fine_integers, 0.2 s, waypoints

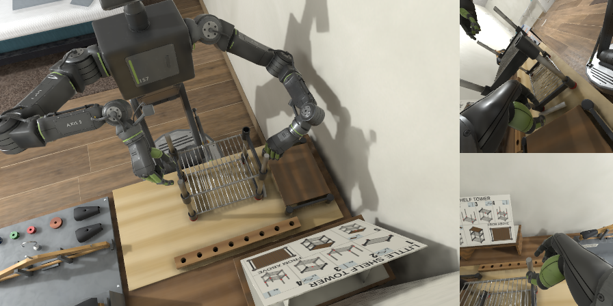R 501 -74 387, 28 55 -79, 89 -45 0, 22, tips 15 21 124, 15 73 125, 6 44 74, -10 41 66, -22 39 60. L 468 305 149, 18 -13 -98, 8 99 -11, 13, tips 15 -27 124, 15 -66 125, 6 -43 74, -10 -41 66, -21 -39 59. Base. Camera 916 -64 1208, -44 18 -88, 40 92 -1
50148,-7440,38684,-22855,-14112,-7894,2233,1523,2082,12428,1508,7264,12522,589,4368,7412,-1011,4054,6603,-2168,3885,5960,46840,30469,14911,1067,29533,-1776,1252,1510,-2723,12447,1512,-6606,12506,642,-4344,7435,-988,-4059,6575,-2128,-3941,5937,0,0,0

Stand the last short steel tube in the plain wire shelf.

50146,-7426,38686,-22848,-14106,-7901,2172,1509,2096,12428,1494,7214,12520,582,4399,7436,-1015,4079,6572,-2106,3886,5900,46523,29804,12195,2401,28963,-1487,1261,1509,-2715,12448,1553,-6637,12504,630,-4339,7359,-992,-4075,6565,-2102,-3948,5869,-5,11,-3
